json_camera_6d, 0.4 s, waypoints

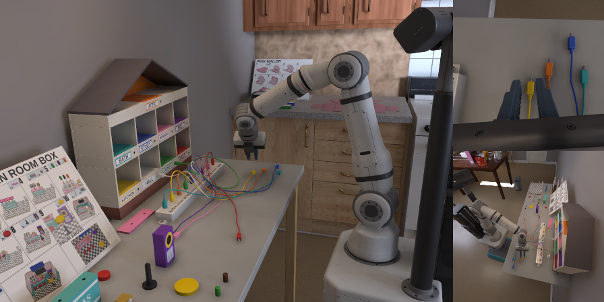R 98 19 1507, 15 61 78, 98 3 -21, 19. Base. Camera 562, -3 -95 -31
{"arm": {"position": [0.098, 0.019, 1.507], "rotation": [0.150, -0.795, 0.588, 0.977, 0.028, -0.213], "gripper": 0.019}, "base": [0.000, 0.000, 0.000]}

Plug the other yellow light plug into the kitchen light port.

{"arm": {"position": [0.100, 0.075, 1.526], "rotation": [0.248, -0.790, 0.560, 0.944, 0.067, -0.323], "gripper": 0.019}, "base": [0.000, 0.000, 0.000]}
